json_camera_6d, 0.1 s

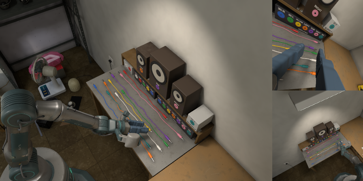R 49 207 1140, 88 17 45, 35 42 -84, 38. Base. Camera 1167, -3 -62 -78
{"arm": {"position": [0.049, 0.207, 1.140], "rotation": [0.331, -0.892, -0.308, 0.348, 0.419, -0.839], "gripper": 0.038}, "base": [0.000, 0.000, 0.000]}

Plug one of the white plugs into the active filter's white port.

{"arm": {"position": [0.063, 0.214, 1.144], "rotation": [0.343, -0.791, -0.506, 0.199, 0.588, -0.784], "gripper": 0.038}, "base": [0.000, 0.000, 0.000]}
